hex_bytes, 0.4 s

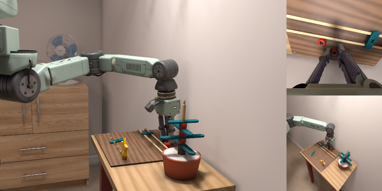R 100 331 981, 9 99 5, -49 0 87, 20. Base. Camera 353, 0 18 98, 100 -3 0

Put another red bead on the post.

7FA7FE7BE800800800EA4800800800
